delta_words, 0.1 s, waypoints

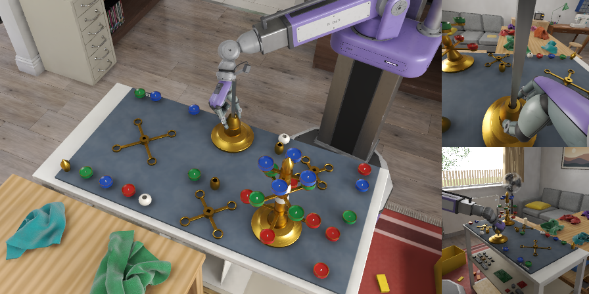R 41 1067 1043, 43 86 -28, -73 15 -66, 21, tips 16 19 122, 17 78 123, 7 33 70, -8 29 64, -17 31 56. Base. Camera 1163, 0 76 65, 100 0 0

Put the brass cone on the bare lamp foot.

R down 17 away 1 cw 1 close 15t504533488i502465492m500499500r500500499l501500501 B500501500
